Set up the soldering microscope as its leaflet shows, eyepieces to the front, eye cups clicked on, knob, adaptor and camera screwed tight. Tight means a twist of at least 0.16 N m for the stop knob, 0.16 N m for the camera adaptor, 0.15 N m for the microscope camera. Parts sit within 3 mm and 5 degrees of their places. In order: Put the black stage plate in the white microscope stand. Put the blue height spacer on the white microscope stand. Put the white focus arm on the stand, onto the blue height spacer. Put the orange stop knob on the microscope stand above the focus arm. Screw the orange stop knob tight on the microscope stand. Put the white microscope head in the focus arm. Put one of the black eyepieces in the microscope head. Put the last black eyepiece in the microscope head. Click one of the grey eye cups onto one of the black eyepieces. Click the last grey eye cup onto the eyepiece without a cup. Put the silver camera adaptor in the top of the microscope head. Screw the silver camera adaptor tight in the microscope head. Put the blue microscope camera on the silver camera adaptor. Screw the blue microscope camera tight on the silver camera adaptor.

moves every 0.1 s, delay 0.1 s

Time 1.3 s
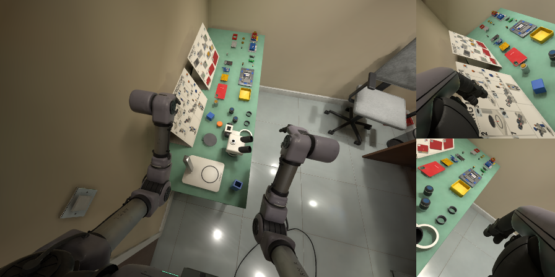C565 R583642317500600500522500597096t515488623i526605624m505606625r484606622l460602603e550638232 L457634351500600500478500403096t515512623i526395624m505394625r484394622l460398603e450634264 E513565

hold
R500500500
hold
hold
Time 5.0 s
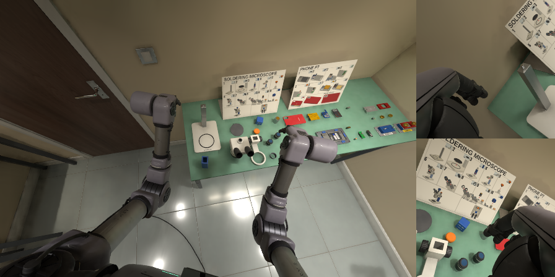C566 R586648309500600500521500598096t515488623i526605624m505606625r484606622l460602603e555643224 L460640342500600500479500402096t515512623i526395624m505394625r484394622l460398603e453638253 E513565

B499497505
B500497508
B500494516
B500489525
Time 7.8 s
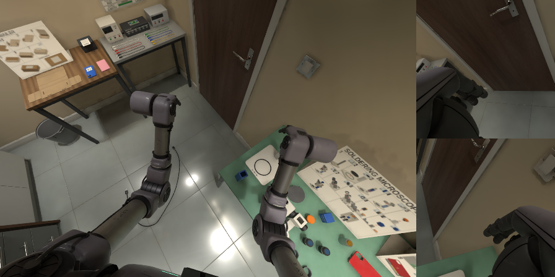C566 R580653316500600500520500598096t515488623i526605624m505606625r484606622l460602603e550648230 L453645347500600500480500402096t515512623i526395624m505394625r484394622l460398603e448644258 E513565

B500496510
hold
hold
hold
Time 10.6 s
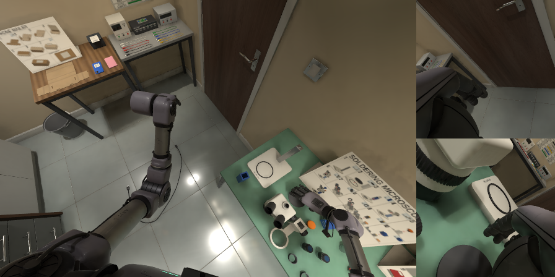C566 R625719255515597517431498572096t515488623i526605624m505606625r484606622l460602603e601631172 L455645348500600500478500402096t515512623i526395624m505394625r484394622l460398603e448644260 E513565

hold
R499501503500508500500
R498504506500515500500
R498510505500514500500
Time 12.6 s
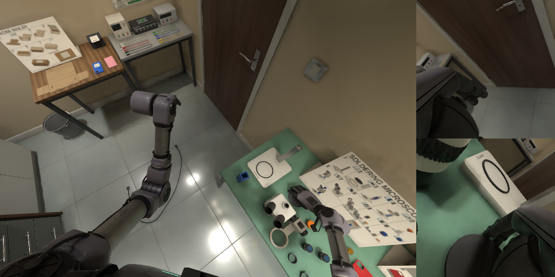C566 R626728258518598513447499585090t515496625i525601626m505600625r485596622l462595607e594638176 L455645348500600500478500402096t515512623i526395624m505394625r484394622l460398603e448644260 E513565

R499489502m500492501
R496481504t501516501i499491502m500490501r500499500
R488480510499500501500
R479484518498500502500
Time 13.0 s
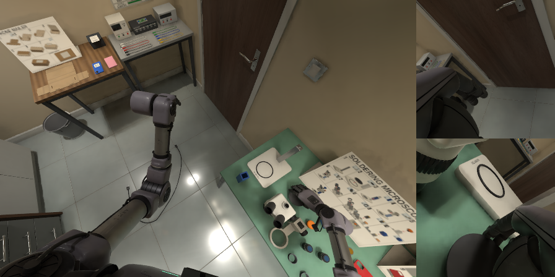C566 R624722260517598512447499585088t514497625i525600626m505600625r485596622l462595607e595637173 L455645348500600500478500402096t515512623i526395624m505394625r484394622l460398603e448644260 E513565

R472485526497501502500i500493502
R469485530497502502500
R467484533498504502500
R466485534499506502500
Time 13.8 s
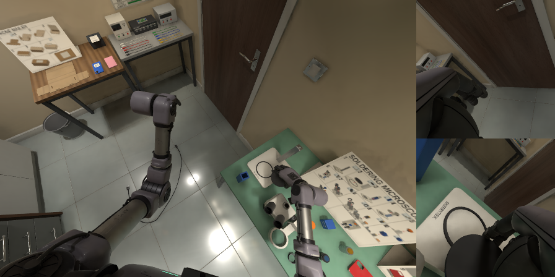C566 R596712287515599506459500591089t515497625i525600626m505600625r485595622l462595607e570652190 L455645348500600500478500402096t515512623i526395624m505394625r484394622l460398603e448644260 E513565

R470505531503504497500
R475507524503502496500
R483511516502501497500
R491514508501501499500
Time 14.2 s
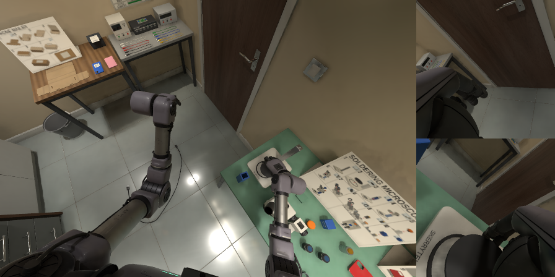C566 R585716298520598509463499593089t515497625i525600626m505600625r485595622l462595607e556655199 L455645348500600500478500402096t515512623i526395624m505394625r484394622l460398603e448644260 E513565

R497510503
R499504501
hold
hold
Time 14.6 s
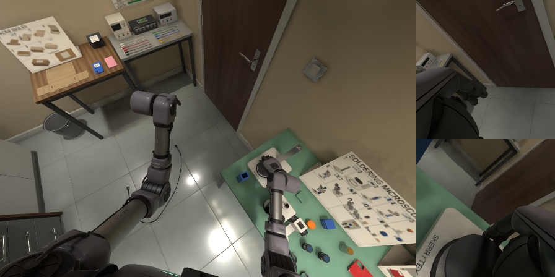C566 R584718299520598510464498593089t515497625i525600626m505600625r485595622l462595607e554655201 L455645348500600500478500402096t515512623i526395624m505394625r484394622l460398603e448644260 E513565

R502506500500500499500
R503512499
R502511499500500499500
R500507499
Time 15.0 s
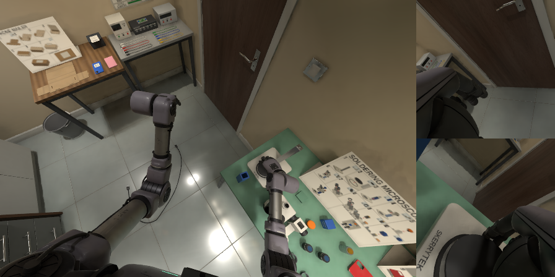C566 R585722299521597509464499593089t515497625i525600626m505600625r485595622l462595607e555655201 L455645348500600500478500402096t515512623i526395624m505394625r484394622l460398603e448644260 E513565

R498503500
R498501500
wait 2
Rt501508501i500496501m500496500
Rt499500500i500501500m500499500
Rt500499500m500501500r500501500l500501500
hold
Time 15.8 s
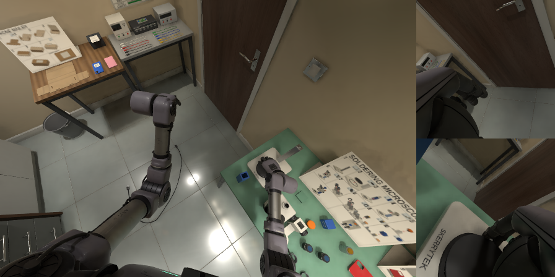C566 R584723299521597510464499593091t514495624i525601626m505600625r485596622l462595607e554655202 L455645348500600500478500402096t515512623i526395624m505394625r484394622l460398603e448644260 E513565

Rt500500501i500502499m500502500r500502500l500502499
Rm500502500r500502500
Rt500494499i500503499m500505500r499507500l498507497
Ri501505499r499507500
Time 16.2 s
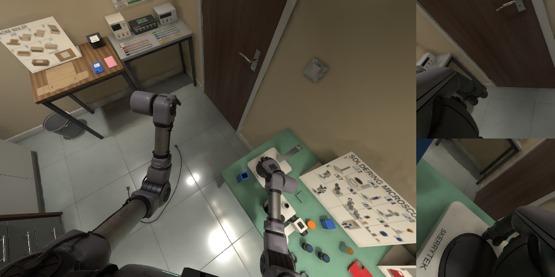C566 R584723299521597510464499593092t514494625i525599626m505602626r485598622l462595607e554655201 L455645348500600500478500402096t515512623i526395624m505394625r484394622l460398603e448644260 E513565

Rt501495499i501506498m500503500r499507500l499507497
hold
R499493499500500501500
R498480499500500502500i500501500
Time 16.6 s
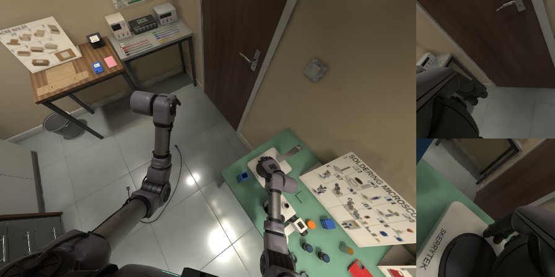C566 R584723299521597509464499593096t515488623i526605625m505606626r484606622l460602603e554655201 L455645348500600500478500402096t515512623i526395624m505394625r484394622l460398603e448644260 E513565

R493474498498501507500
R486477496495501516500
R479479494493501523500
R475476492491501528500
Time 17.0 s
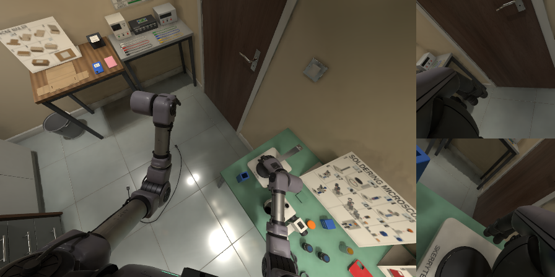C566 R579713297506600505465497594096t515488623i526605624m505606626r484606622l460602603e558655199 L455645348500600500478500402096t515512623i526395624m505394625r484394622l460398603e448644260 E513565

R471474491489501531500
R471473491488500531500
R473475491488499529500
R476477491489499527500
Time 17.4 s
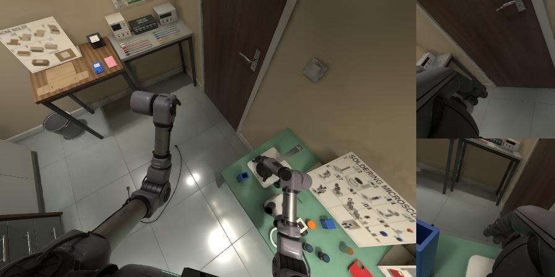C566 R565702293464592489467498594096t515488623i526605624m505606626r484606622l460602603e566653200 L455645348500600500478500402096t515512623i526395624m505394625r484394622l460398603e448644260 E513565

R480485492492500521500
R483496494494500514500
R487502495496500509500
R493501498
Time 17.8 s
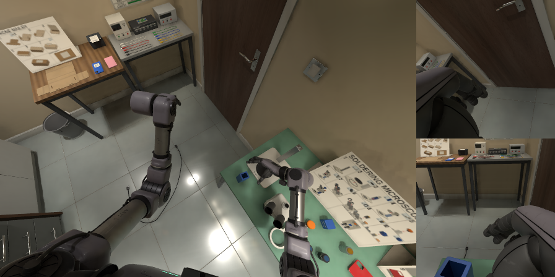C566 R556696289441578479466500594096t515488623i526605624m505606626r484606622l460602603e568652200 L455645348500600500478500402096t515512623i526395624m505394625r484394622l460398603e448644260 E513565

hold
hold
hold
R494509498t500506502i500497501m500497500r500497500l501498501
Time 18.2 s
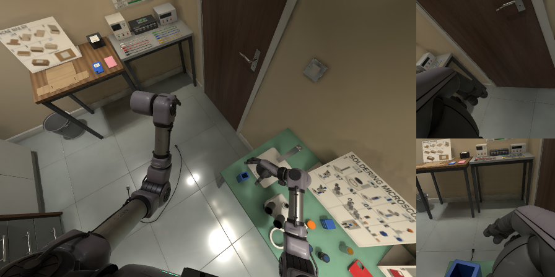C566 R555696289439577478467500594096t515488623i526605624m505606626r484606622l460602603e568652200 L455645348500600500478500402096t515512623i526395624m505394625r484394622l460398603e448644260 E513565

R487517496t500509502i499494501m500494500r501493500l501495503
R483520494t500512501i499491501m500491500r501490500l502493504
R485519495t500511500i499490500m500489500r501490500l501493503
R488516496t500509500i499490500m500489500r501490500l501493503
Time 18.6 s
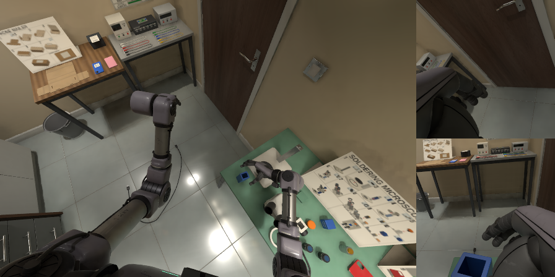C566 R549704286439577478467500594080t515501625i525595626m505596626r485596622l462595607e562654199 L455645348500600500478500402096t515512623i526395624m505394625r484394622l460398603e448644260 E513565

R490513497t500499500i500498500m500499500r500495500
R494507498t500505500i500498500m500499500r500495500l501494502
R498502499t500500499m500499500r500499500l500501500
Rt500502500i500497500m500495500r500496500l500499500
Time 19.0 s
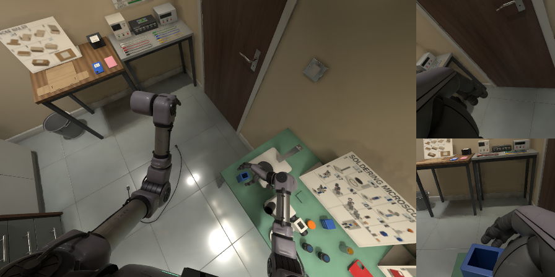C566 R546708285439577479467500594071t515505625i524590626m505592626r485589622l463589609e559654199 L455645348500600500478500402096t515512623i526395624m505394625r484394622l460398603e448644260 E513565

Rt500502500i500496500m500495500l500498501
Rt500501500i500501500m500500499l501496501
Rt500508500i500498500m500500499
Rt500499500i500500499m500499500r500499500
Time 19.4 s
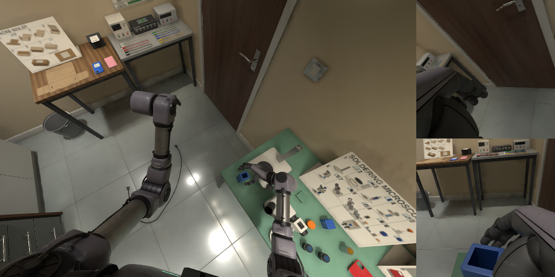C566 R546708285439577479467500594067t515507625i524589626m505589625r486586622l464587610e559654199 L455645348500600500478500402096t515512623i526395624m505394625r484394622l460398603e448644260 E513565

Rt500502500i500496500m500494501r500496500l501497500
Rt500503500i499494500m500491501r501493500l501494500
Rt500508500i499491500m500490500r501490500l502491500
Rt500510500i499489500m500489500r501489500l502490500
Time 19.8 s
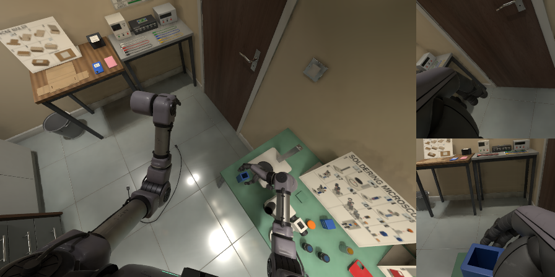C566 R546708285439577479467500594054t515512625i524582625m505580626r486580622l465580610e559654199 L455645348500600500478500402096t515512623i526395624m505394625r484394622l460398603e448644260 E513565

Rt500510500i499489500m500489500r501489500l502490500
Rt500510500i499489500m500495500r500495500l501495500
Rt500505500i500495500m500495500r500495500l501496500
Rt500501499m500498499r500499500l501496500
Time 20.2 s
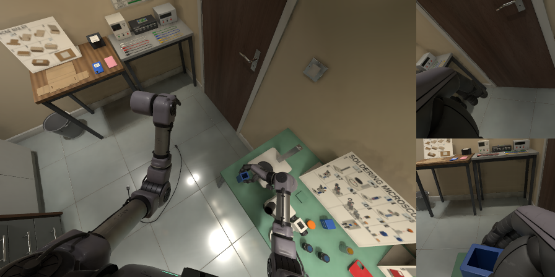C566 R546708285439577479467500594036t515520625i523571626m505571626r487570622l467571610e559654199 L455645348500600500478500402096t515512623i526395624m505394625r484394622l460398603e448644260 E513565

Rt500509498i500495499m500496499r500498499l501494500
Rt501518496i499491498m500495499r500497499
Rt501522494i499490497m500495498
R500499500i499490497m500494498
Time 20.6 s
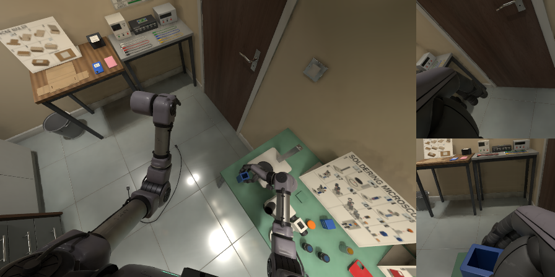C566 R546708285439577479467500594033t515522624i523570625m505570626r487570622l468566610e559654199 L455645348500600500478500402096t515512623i526395624m505394625r484394622l460398603e448644260 E513565

R501488501500501500500t502522494i499488497m500492498l500498500
R503474501500502499500
R510465505499506498500r500496499
R518462509498511497500
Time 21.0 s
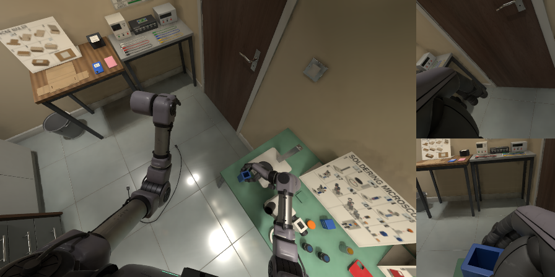C566 R548698286440577481471501596033t515522624i523570625m505570626r487570622l468564610e561654196 L455645348500600500478500402096t515512623i526395624m505394625r484394622l460398603e448644260 E513565

R526461513498515495500
R529460515499519495500
R530461516499520496500
R530461516499520496500
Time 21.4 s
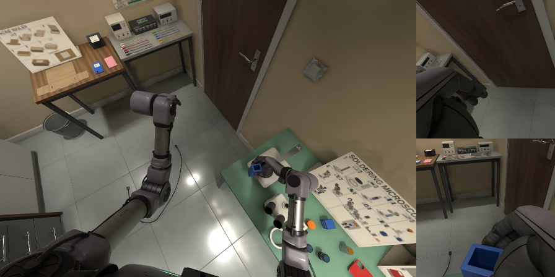C566 R560681293442581495497505600033t515522624i523570625m505570626r487570622l468564610e568653194 L455645348500600500478500402096t515512623i526395624m505394625r484394622l460398603e448644260 E513565

R531461516499521496500
R531462515499521496500
R531460514500521497500
R531460513501521498500
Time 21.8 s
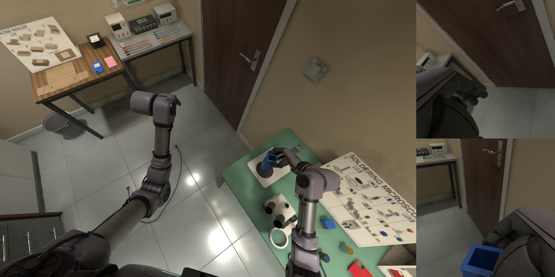C566 R574664300447584512529505596033t515522624i523570625m505570626r487570622l468564610e574651196 L455645348500600500478500402096t515512623i526395624m505394625r484394622l460398603e448644260 E513565

R531460511502521498500
R531460511503521499500
R533461512504522500500
R535464512505522501500
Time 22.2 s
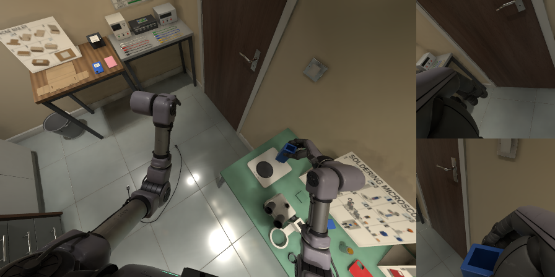C566 R588647306455584531558501582033t515522624i523570625m505570626r487570622l468564610e581648201 L455645348500600500478500402096t515512623i526395624m505394625r484394622l460398603e448644260 E513565

R537471514506522502500
R539479515505522504500
R536490514504519505500
R531500512504515504500
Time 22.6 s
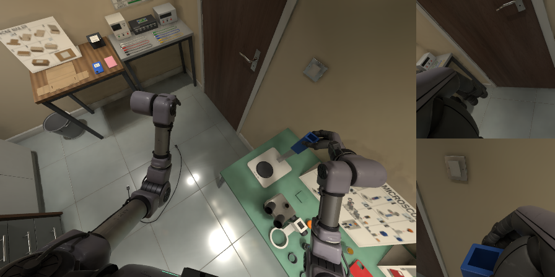C566 R605637313463579550580500560033t515522624i523570625m505570626r487569622l468564610e587644206 L455645348500600500478500402096t515512623i526395624m505394625r484394622l460398603e448644260 E513565

R520512508502510502500
R510521504501505501500
R503518502501502500500
hold
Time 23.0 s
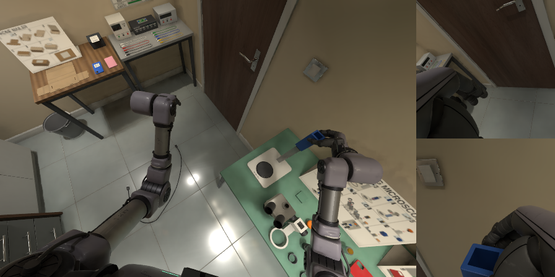C566 R610643316467576555586500552033t515522624i523570625m505570626r487569622l468564610e585645205 L455645348500600500478500402096t515512623i526395624m505394625r484394622l460398603e448644260 E513565

R500501500
hold
hold
R500502500499499499500
R500504500499498498500
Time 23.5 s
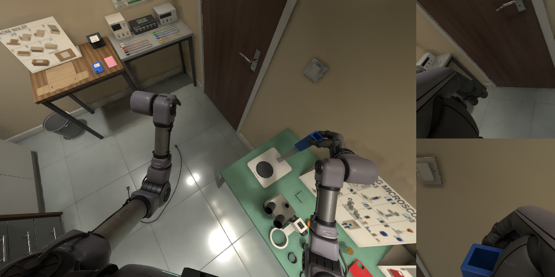C566 R610644316467577555586500552033t515522624i523570625m505570626r487569622l468564610e585645205 L455645348500600500478500402096t515512623i526395624m505394625r484394622l460398603e448644260 E513565

R500506499
R500507499
R500505500
hold
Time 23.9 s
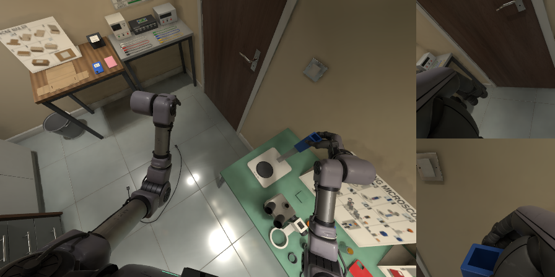C566 R610647315467577554585499553033t515522624i523570625m505570626r487569622l468564610e584646204 L455645348500600500478500402096t515512623i526395624m505394625r484394622l460398603e448644260 E513565

hold
R500507500
R500515500
R500524500
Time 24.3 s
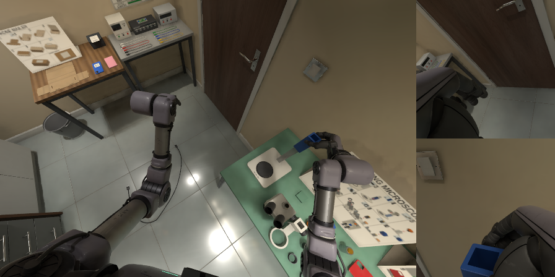C566 R610649316467578554585499553033t515522624i523570625m505570626r487569622l468564610e582646204 L455645348500600500478500402096t515512623i526395624m505394625r484394622l460398603e448644260 E513565

R500530500
R500537500
R500539500
R500539500
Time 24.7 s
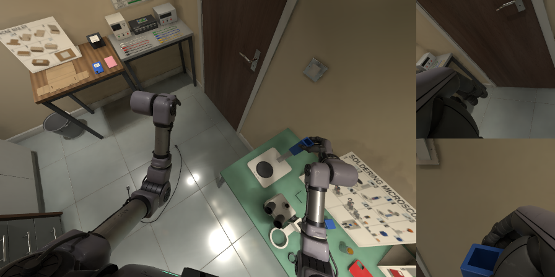C566 R610663316467578554585499553033t515522624i523570625m505570626r487569622l468564610e577649201 L455645348500600500478500402096t515512623i526395624m505394625r484394622l460398603e448644260 E513565

R500540500
R500541500
R500539500
R500539500
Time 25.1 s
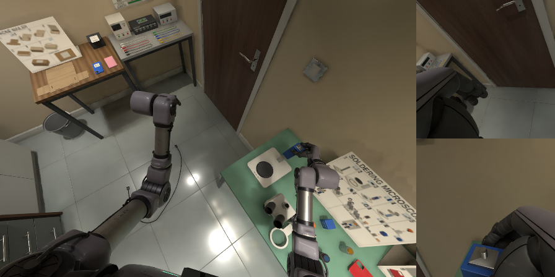C566 R611681316467577554585499553033t515522624i523570625m505570626r487569622l468564610e572651201 L455645348500600500478500402096t515512623i526395624m505394625r484394622l460398603e448644260 E513565

R500538500
R500536500
R500531500
R500524500
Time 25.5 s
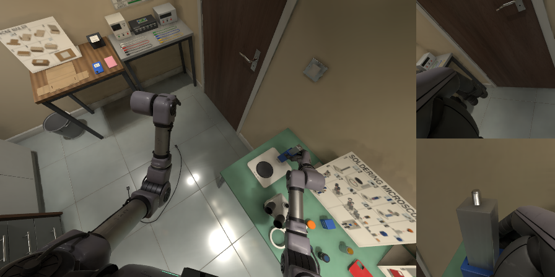C566 R610697316467577554585499553033t515522624i523570625m505570626r487569622l468564610e569652204 L455645348500600500478500402096t515512623i526395624m505394625r484394622l460398603e448644260 E513565

R500517500
R500509500
hold
hold
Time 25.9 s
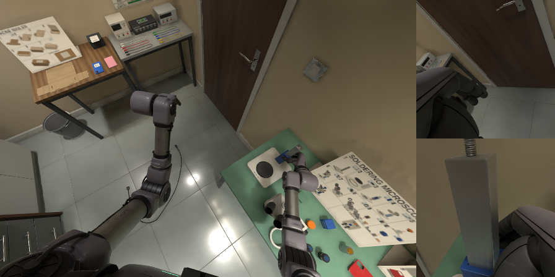C566 R611703316467577554585499553033t515522624i522570625m505569626r487569622l468564610e568652205 L455645348500600500478500402096t515512623i526395624m505394625r484394622l460398603e448644260 E513565

hold
Rt501511498i500494499m500496499r500499500
Rt500499500i500499500m500499500r500499500
Ri500501500m500501500r500501500l500501500
hold
Rt500500499i500501500m500501500r500502500l500502500
Rt500499500i500501500m500502500r500502500l500502500
Rt500496500i500505500m500506500r500505500l499505500
Rt500493501i501509500m500509500r499509500l498510500
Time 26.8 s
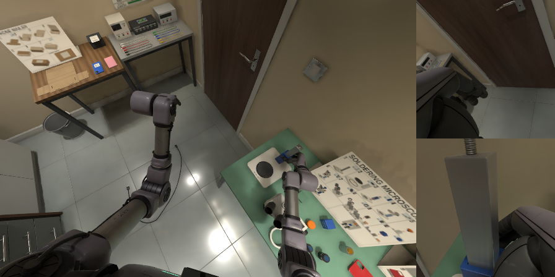C566 R610703316467578554585499553040t515518624i523573625m505573626r487573622l468567610e568652205 L455645348500600500478500402096t515512623i526395624m505394625r484394622l460398603e448644260 E513565

Rt500491500i501511500m500511499r499511500l497512500
Rt500490500i501511500m500510499r499511500l497516500
Rt500489500i501510500m500510500r499511500l497514499
Rt500493500m500507500l498508499
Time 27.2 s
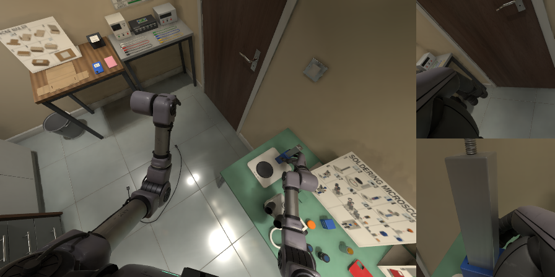C566 R610703316467577554585499553065t515507624i524587626m505586625r486586622l464585610e568652205 L455645348500600500478500402096t515512623i526395624m505394625r484394622l460398603e448644260 E513565

hold
hold
R503496494
R509489485
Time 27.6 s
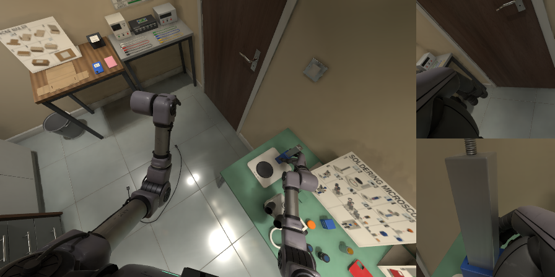C566 R611702315467577554585499553072t515503624i524590626m505590625r485590622l463588609e569652204 L455645348500600500478500402096t515512623i526395624m505394625r484394622l460398603e448644260 E513565

R515484474
R517482467499500500500
R515486461496501499500
R510493456493502497500
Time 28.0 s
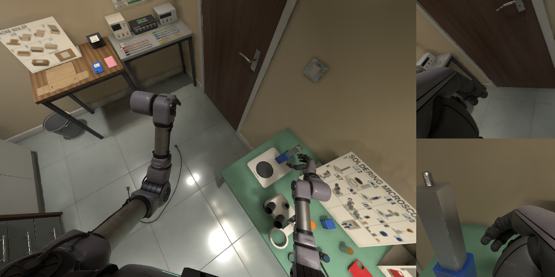C566 R618696301469579552585499552072t515503624i524590626m505590625r485590622l463588609e577650189 L455645348500600500478500402096t515512623i526395624m505394625r484394622l460398603e448644260 E513565

R507498451492502497500
R505501449491502497500
R504502450491502497500
R502502449491502497500
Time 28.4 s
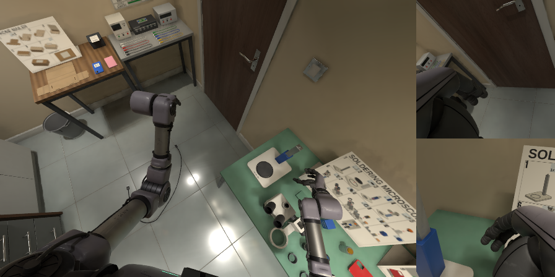C566 R620696279475587542587501549072t515503624i524590626m505590625r485590622l463588609e583643169 L455645348500600500478500402096t515512623i526395624m505394625r484394622l460398603e448644260 E513565

R502502449491501498500
R502501449491500498500
R501502450490500497500
R499505449490499497500
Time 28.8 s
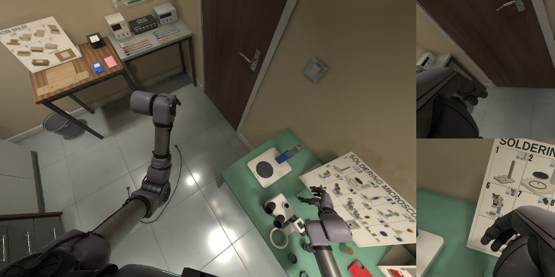C566 R621696256479593530588504547072t515503624i524590626m505590625r485590622l463588609e592629152 L455645348500600500478500402096t515512623i526395624m505394625r484394622l460398603e448644260 E513565

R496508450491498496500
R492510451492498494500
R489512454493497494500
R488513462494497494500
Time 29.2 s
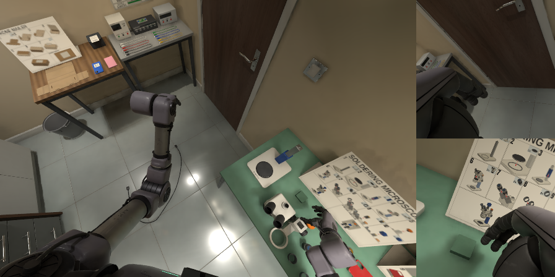C566 R619701235486597518587503550072t515503624i524590626m505590625r485590622l463588609e594617140 L455645348500600500478500402096t515512623i526395624m505394625r484394622l460398603e448644260 E513565

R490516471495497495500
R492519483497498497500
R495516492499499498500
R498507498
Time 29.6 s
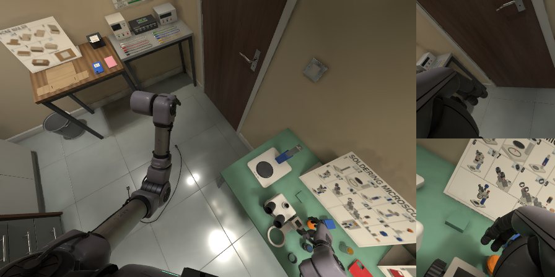C566 R615708226492599514585500552072t515503624i524590626m505590625r485590622l463588609e585621136 L455645348500600500478500402096t515512623i526395624m505394625r484394622l460398603e448644260 E513565

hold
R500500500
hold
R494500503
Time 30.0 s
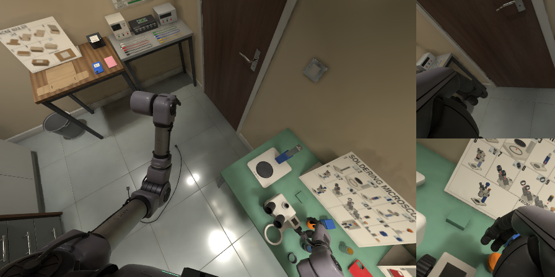C566 R615708226492599514585500552072t515503624i524590626m505590625r485590622l463588609e584621136 L455645348500600500478500402096t515512623i526395624m505394625r484394622l460398603e448644260 E513565

R485501509
R481507511
R485516511
R493521507
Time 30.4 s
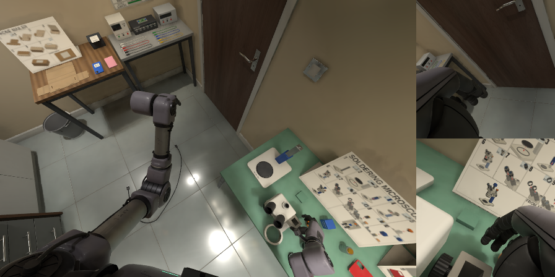C566 R609711230492599514585500552072t515503624i524590626m505590625r485590622l463588609e573630138 L455645348500600500478500402096t515512623i526395624m505394625r484394622l460398603e448644260 E513565

R497521505
R498515503
R499506501
hold
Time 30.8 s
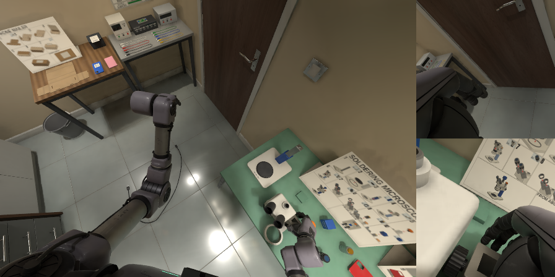C566 R608718231492599513585500552072t515503624i524590626m505590625r485590622l463588609e568635142 L455645348500600500478500402096t515512623i526395624m505394625r484394622l460398603e448644260 E513565

R500500500
hold
Rt500504500i500497500m500496500r500497500l501495500
Rt500508500i499494500m500493500r501493500l502492500
Rt500511500i499491500m500490500r501490500l502490500
